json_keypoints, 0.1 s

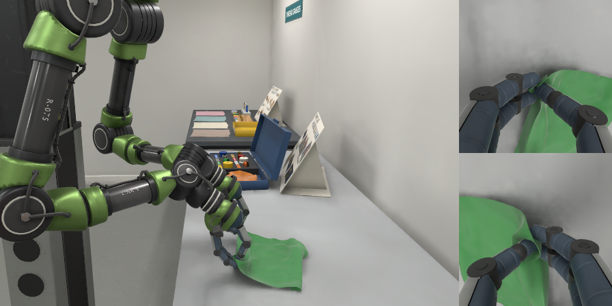R 367 -94 864, 26 0 -97, -96 6 -26, 0, tips 0 -4 145, 12 2 146, -12 3 148. L 368 99 863, 26 0 -97, 96 5 26, 0, tips 0 7 145, 12 -4 147, -12 -5 147. Base. Camera 355 -984 1351, -1 97 -24, 100 1 1
{"right": {"points": [335.4, -93.5, 980.0, 376.2, -94.3, 866.7, 357.0, -93.1, 861.5], "thumb": [0.0, -3.9, 144.8], "index": [11.5, 2.1, 146.5], "middle": [-11.5, 3.1, 147.6]}, "left": {"points": [336.5, 98.7, 979.2, 377.4, 99.5, 866.0, 358.1, 98.5, 860.7], "thumb": [0.0, 7.0, 145.0], "index": [11.5, -4.2, 146.7], "middle": [-11.5, -4.8, 146.8]}, "base": [0.0, 0.0, 0.000]}

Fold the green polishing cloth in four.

{"right": {"points": [339.1, -93.5, 968.8, 379.7, -94.3, 855.4, 360.2, -93.2, 850.2], "thumb": [0.0, 16.4, 133.2], "index": [11.5, -14.6, 137.3], "middle": [-11.5, -16.5, 137.1]}, "left": {"points": [339.9, 98.8, 967.9, 380.7, 99.5, 854.7, 361.4, 98.5, 849.5], "thumb": [0.0, -13.9, 132.8], "index": [11.5, 13.3, 137.4], "middle": [-11.5, 13.0, 137.4]}, "base": [0.0, 0.1, 0.000]}
